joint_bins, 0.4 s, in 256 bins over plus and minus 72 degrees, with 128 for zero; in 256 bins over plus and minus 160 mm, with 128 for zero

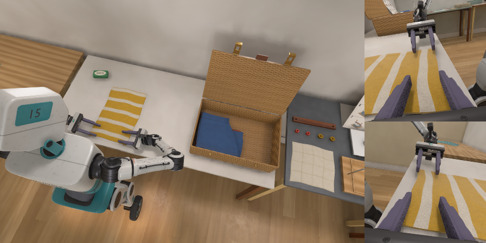R joints 50 59 -101 95 -7 41 -134, 345 -98 31, 3 95 -31, 100 -3 0, 59. L joints 36 56 -79 92 -28 46 -117, 353 82 31, -3 -95 -31, -100 3 0, 60. Torso joints 386. Base. Camera -125 -568 1412, 43 7 -90, 21 -98 3

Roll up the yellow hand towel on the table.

126 125 128 124 129 129 125 118 126 125 128 124 129 130 125 120 128 128 128 128
